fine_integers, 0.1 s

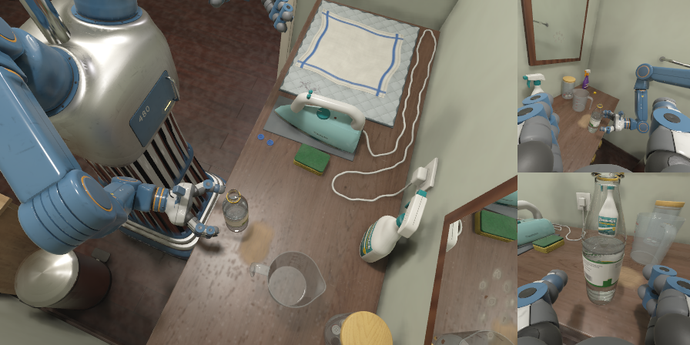R 424 -174 97, 94 27 -23, 28 -96 0, 90, tips 0 -56 117, 15 56 118, -15 56 118. L 396 145 439, 37 -93 -7, -88 -37 31, 115, tips 0 72 116, 15 -71 117, -15 -71 117. Camera 616 -382 880, -14 40 -90, 93 38 2
42422,-17360,9723,-23101,-3273,-18336,9010,0,-5624,11679,1527,5646,11805,-1529,5646,11805,39630,14484,43889,16243,-7633,12171,11460,0,7198,11557,1522,-7067,11728,-1519,-7067,11728

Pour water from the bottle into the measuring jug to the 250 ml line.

45041,-16609,8785,-22904,-3229,-18534,8801,0,-5724,11579,1527,5646,11705,-1529,5646,11705,39625,14489,43889,16233,-7643,12176,11460,0,7198,11557,1522,-7067,11728,-1519,-7067,11728
